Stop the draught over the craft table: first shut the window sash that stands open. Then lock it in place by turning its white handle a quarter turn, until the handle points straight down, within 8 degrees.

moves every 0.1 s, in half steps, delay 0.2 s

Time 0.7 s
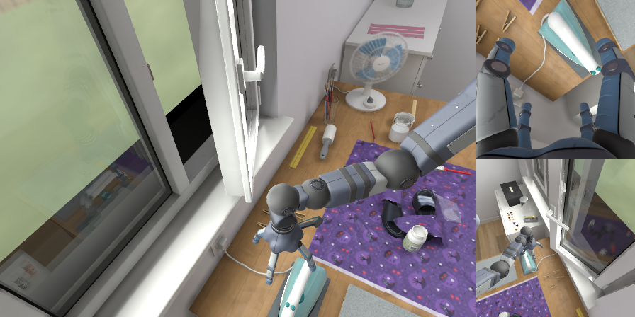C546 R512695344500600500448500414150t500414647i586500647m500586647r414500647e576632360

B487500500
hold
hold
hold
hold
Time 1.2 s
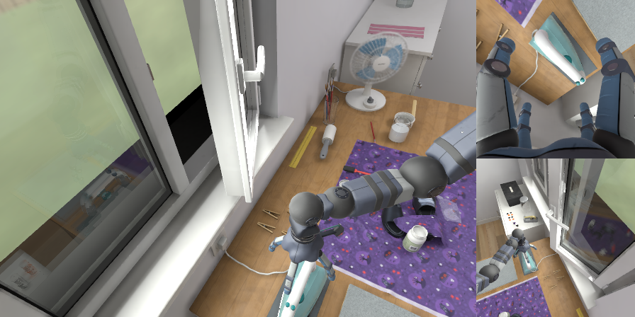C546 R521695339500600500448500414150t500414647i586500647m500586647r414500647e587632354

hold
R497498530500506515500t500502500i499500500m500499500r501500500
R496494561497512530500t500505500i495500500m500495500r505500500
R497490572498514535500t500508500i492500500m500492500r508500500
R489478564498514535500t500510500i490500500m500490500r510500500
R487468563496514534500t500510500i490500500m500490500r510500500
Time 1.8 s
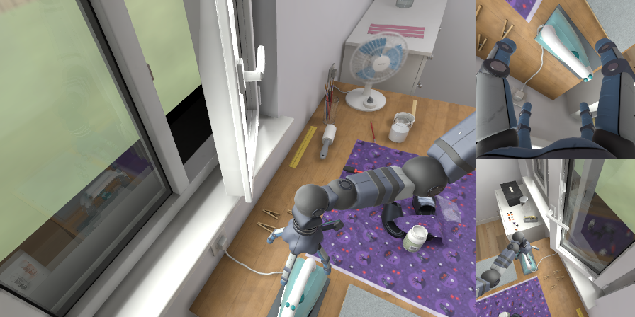C546 R520694346489599500445493417150t500417647i584500647m500584647r416500647e593638359

R489462559495512536500t500508500i489500500m500489500r511500500
R486456554495512536500t500506500i489500500m500489500r511500500
R486450554496512534500t500505500i489500500m500489500r511500500
R486444552495512536500t500505500i489500500m500489500r511500500
R488440553495512536500t500506500i489500500m500489500r511500500
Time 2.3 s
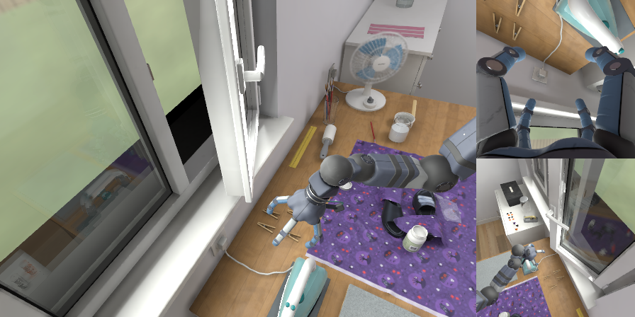C546 R516685362456590500441471425121t500431647i568500647m500568647r432500647e607647368

R488436553495510536500t500508500i489500500m500489500r511500500
R488430553495510536500t500509500i489500500m500489500r511500500
R493426552495508536500t500509500i489500500m500489500r511500500
R496422549497508537500t500509500i488500500m500488500r512500500
R498420548497506537500t500508500i488500500m500488500r512500500
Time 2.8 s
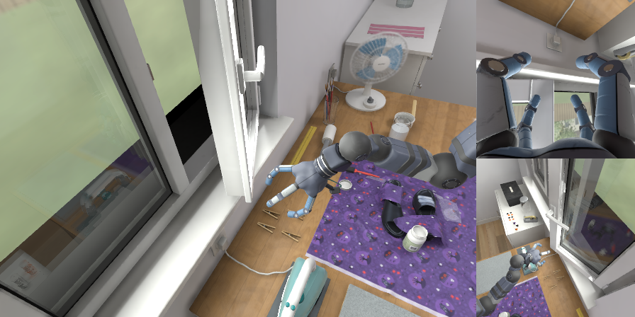C546 R512667377429570502447449432095t500441647i551500647m500551647r448500647e616651373

R503416547499506537500t500509500i494500500m500494500r506500500
R507412548501506538500t500510499i494500499m500494499r506500499
R510412545501506538500t500511500
R512410545501504538500t500501499
R517408542503504538500t500508498i486500496m500486496r514500496
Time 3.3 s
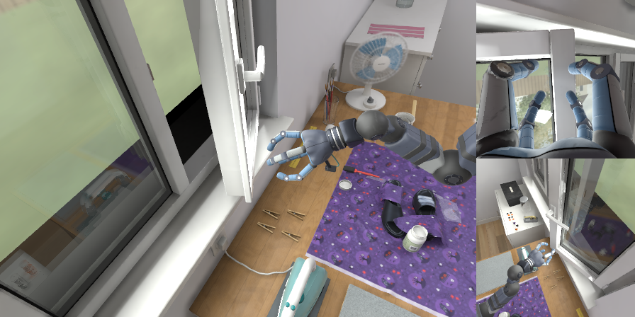C546 R512644390409541506464432436068t500455647i538500647m500538647r462500647e622652376

R523406540506504537500t500502500i499500500m500499500r501500500
R528406538506504537500t500504501i502500501m500502501r498500501
R531408536508502538500t500502500i499500500m500499500r501500500
R535410531508502536500t500502500i503500501m500503501r497500501
R536420525509502532500t500501500
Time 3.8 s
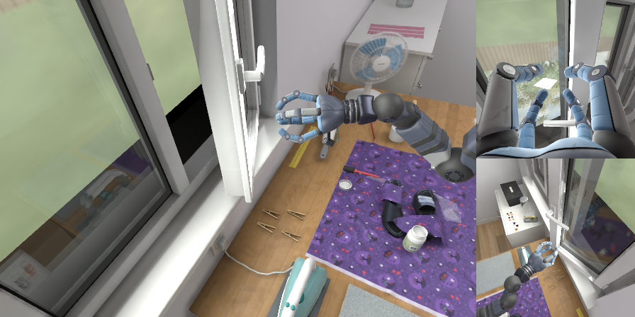C546 R517617401401507511488426434054t500463646i532500646m500532646r468500646e626653379

R532434520508500528500
R525452514506500521500
R518464510504502514500i501500500m500501500r499500500
R511482505502502507500
hold
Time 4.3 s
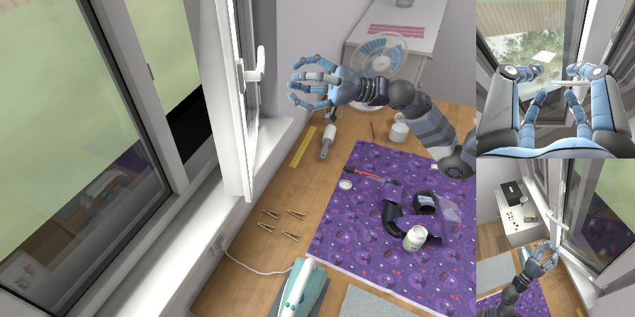C546 R526596408403479511507430429055t500464646i535500647m500535647r465500647e628653381

R500500500
hold
R498498499t500501500i498500500m500498500r502500500
R491482495t500505500i495500500m500495500r505500500
R484466491t500508500i491500500m500491500r509500500
R478462491500498500500t500510500i489500500m500489500r511500500
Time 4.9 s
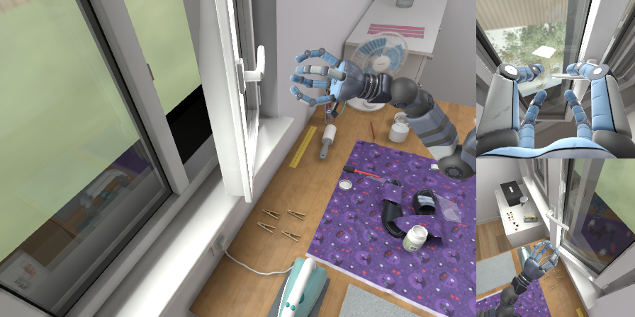C546 R527594408404476511508431428055t500465646i535500647m500535647r465500647e628653381

R477466493t500511500i488500500m500488500r512500500
R474470496t500511500i489500500m500489500r511500500
R474476496t500507497i489500495m500489495r511500495
R473480498t500501500i499500500m500499500r501500500
R475482501t500501501i499500501m500499501r501500501
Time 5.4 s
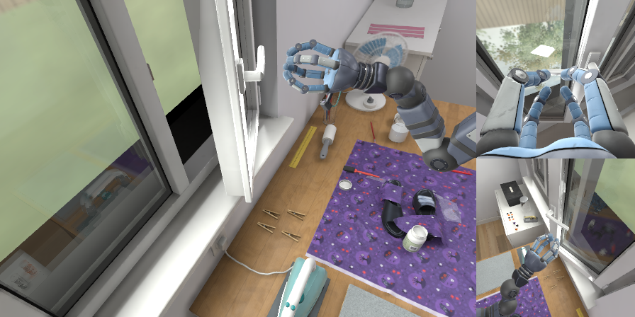C546 R521585407403476511509431428027t500479647i521500647m500521647r479500647e619650387

R475484499t500505498i493500497m500492497r507500497
R475488499t500518490i474500484m500474484r526500484
R477490501t500501501i500500501m500500501r500500501
R477492501t500503499i495500498m500495498r505500498
R480492503t500493504i508501505m500508505r492501505
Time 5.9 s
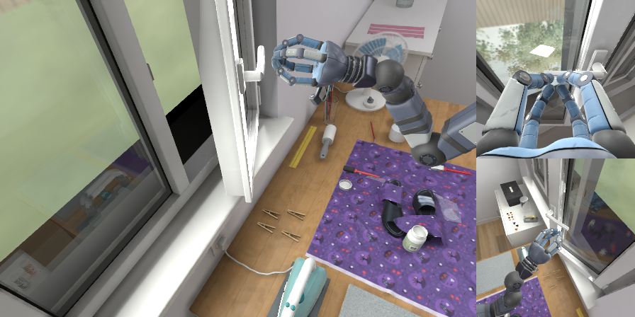C546 R514580406403476511509431428005t500488643i509500642m500509642r491500642e611646389

R481494501t500496502
R481496501500502500500
R475496501501506498500i506500503
R467496499499510496500i506500503
R459496498498514493500i506501503
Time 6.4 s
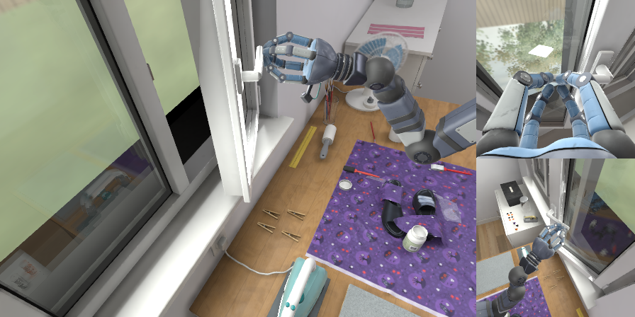C546 R508578407403476511509431428016t500484646i512500644m500515646r485500646e607644389

R448496499497520489500
R439496501498522487500i505501502
R432498503498524487500
R431498507495526488500i502502501
R433498509493526488500i499501500
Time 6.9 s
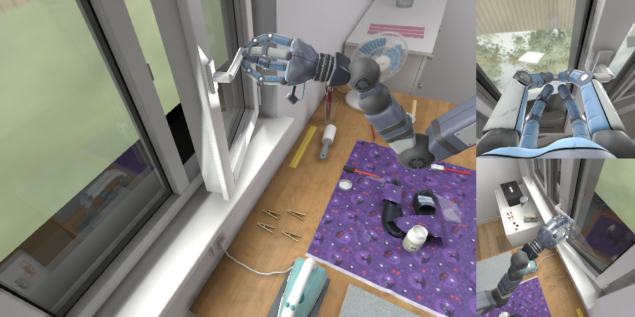C546 R496577407404484525493430429017t500483647i518499647m500516647r484500646e596640381

R431498513494526486500t500501500i498501499r500499500
R440498513495524488500i497501499
R450498514497520491500i497501499
R467498513498514493500
R478500510t500501500i497500499
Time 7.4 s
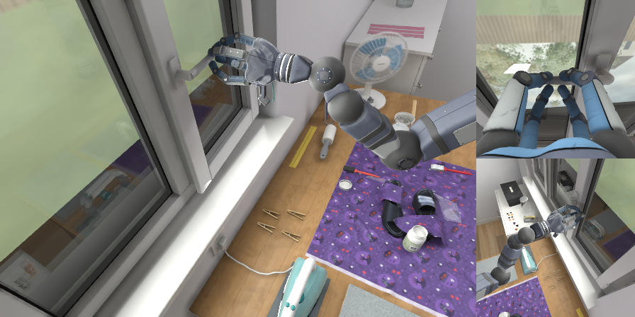C546 R479577411411496546470429436018t500483647i519500647m499517647r483501647e578625369

R489500507498502499500
Rt500501500i497501499m502499500
Rm503499500r502498500
hold
Rt500506497i491501496m503492496r509498496
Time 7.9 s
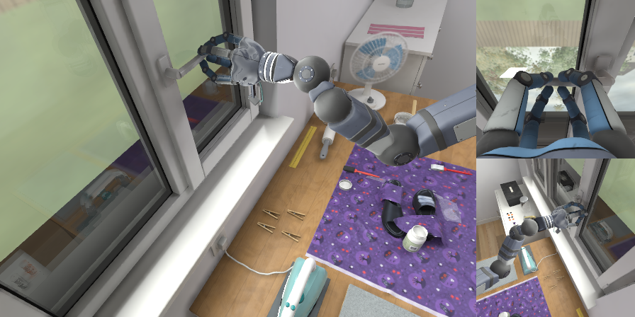C546 R474577412414500552464429439018t500484647i517499647m498517647r483501647e574619367

R492498506m502491496
R489500507r509499496
R489502507
R491504508i493502497r508498496
R491510508498500499500
R491518508496500501500r508496496
R492530506490500505500
R490540505481500507500r509496497
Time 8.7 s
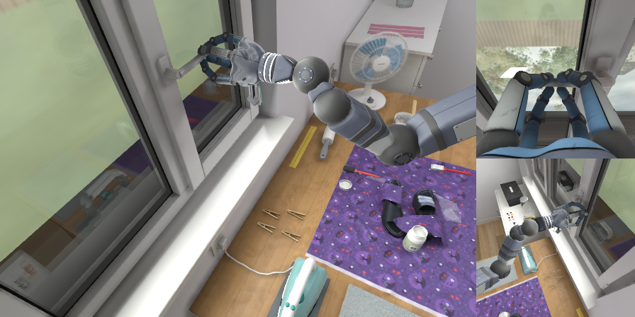C546 R474578412414500552464429440016t500485646i515499646m497517646r483503646e574619367

R489554501474500509500i495501498
R488566498467498511500
R485572495463498512500r514491495
R481568492464498510500
R479564487464498510500r516488495
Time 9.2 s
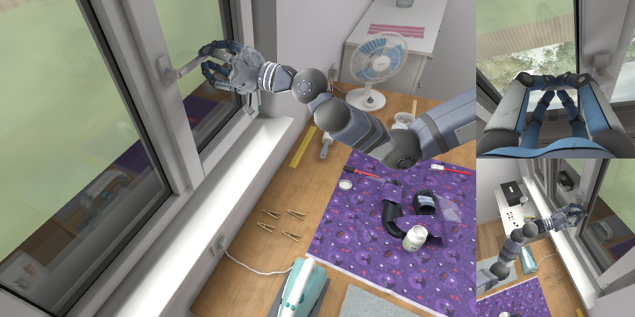C546 R474582411415496552475416453018t500489644i510500644m491523648r476511648e577623367

R478564483464496510500
R475562480464496510500
R473558477464496510500
R471552472464496510500
R469550470464494510500
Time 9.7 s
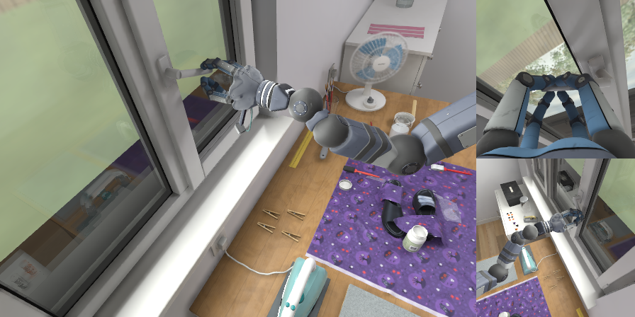C546 R472591408415496553493402481019t500489644i509500644m490524648r475512648e579625365

R468546467466494511500
R465542464466492511500
R464538460463492512500
R463534458465492513500
R463528458465492513500
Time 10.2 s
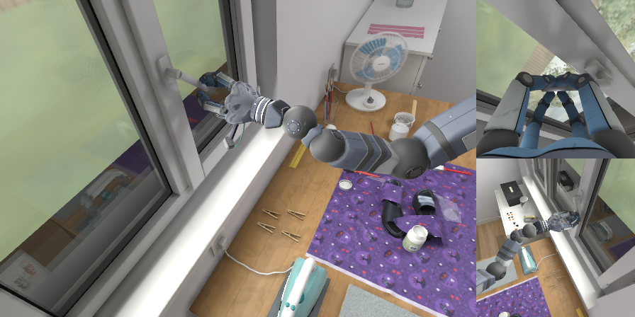C546 R469597403416497554511401511020t500489644i509500644m490525648r475512648e579625362

R461524457465492513500
R459518454466490515500
R460514453466490515500
R460510453469490514500
R459506454471490512500
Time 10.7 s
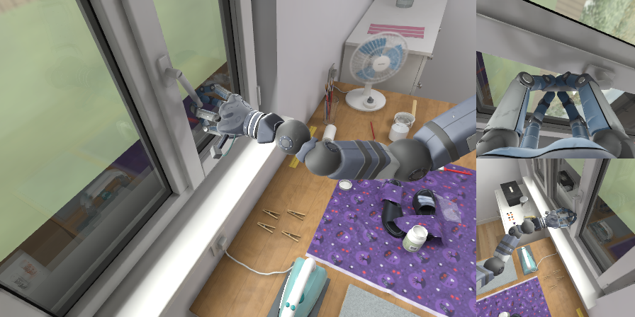C546 R464601396417498555528413540020t500489644i509500644m490525648r475512648e576621357

R461500457476490512500
R464498458483490508500
R500496506507500496500
hold
hold
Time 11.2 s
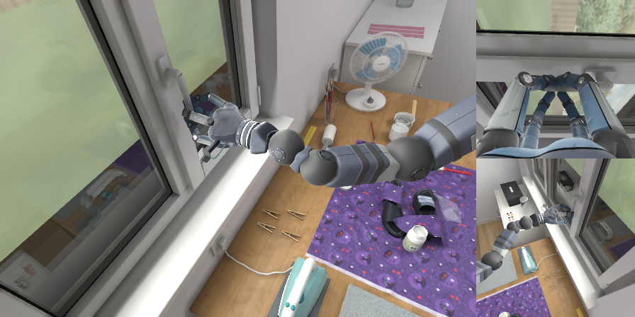C546 R461601390417499556539428558021t500489644i509500644m490526648r475513648e573615353

R493500496t500501500i496502498m505489496r510495496
Rt500502499i495502497m506488495r511495495
R490500493495494503500t500501499i497501498m503493497r506497497
R481500488488488505500t500500499i499500500m500499500r501500500
R479500487486484506500t500499500i501500500m500501500r499500500
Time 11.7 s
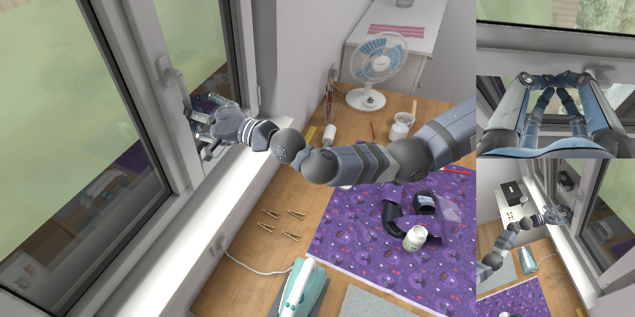C546 R462601392418499557537424553014t500489644i511498644m494518647r482505647e574617354

R489500495
R502498499t500498500i502499500m503499499r500497500
R514500494t500498500i502500500
R534500483t500495500i505500500m504503499r497496499
R558502467t500490502i511501502m506507500r493495500
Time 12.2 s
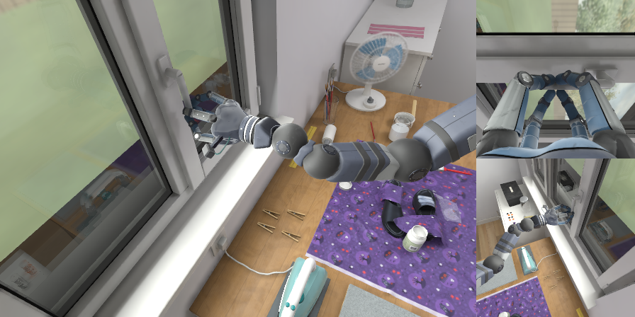C546 R461601391414500551536429561018t500488644i512498644m491522647r479510647e576620356

R573500457t500486502i515501502m505509500r490494500
R578500454t500485502i516501502m504510500r489495500
R563502464t500486501i515501501m502511500r489497500
R530502482t500488501i514501501m501512500r489498500
Rt500488500i513500500m501512500r488499500
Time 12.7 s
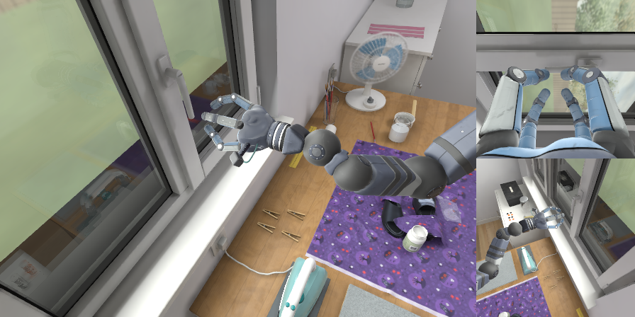C546 R477601382413500550535429561040t500473646i526499646m499529647r470502647e586630351

R500498500t500488500i513500500m501512500r488499500
Rm500508500r492500500
Rm500504500r496500500
hold
hold
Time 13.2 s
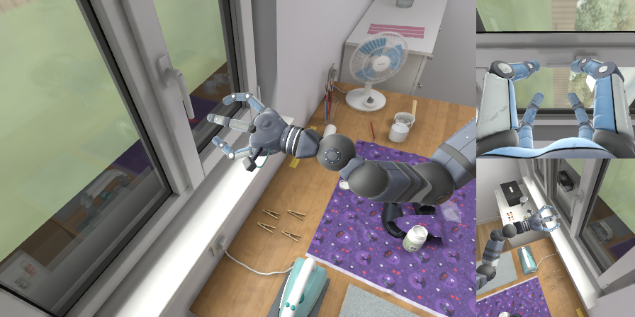C546 R481601380413500550536429561075t500454647i545500646m500545647r454500647e588632349

hold
hold
hold
hold
hold
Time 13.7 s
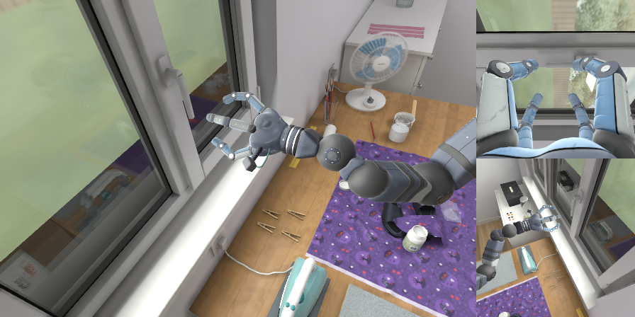C546 R481601380414500550536429561078t500453647i547500646m500546647r453500647e588632349

hold
hold
hold
hold
hold
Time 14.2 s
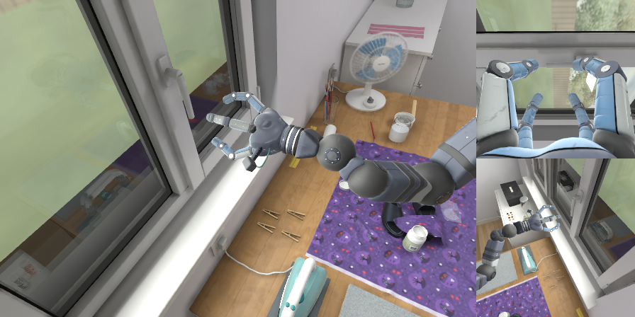C546 R481601380414500550536429561078t500453647i547500646m500546647r453500647e588632349

done
